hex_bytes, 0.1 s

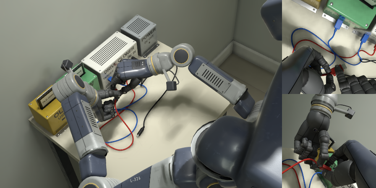R -148 995 805, -53 84 -7, -84 -53 -3, 0, tips 16 38 124, 17 57 125, 7 45 62, -10 43 56, -22 42 50. L -141 1006 782, 79 42 45, 45 -89 4, 0, tips 18 -37 106, 19 -53 108, 7 -44 65, -10 -41 58, -21 -40 52. Base. Camera 1112, -6 78 62, 100 7 0

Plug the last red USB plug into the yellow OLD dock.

800800800800800800FD47FE7EB8017FD813802800800800800800800800800800800800800800800800FFD800800800800800800800800800800800800800800800800800800
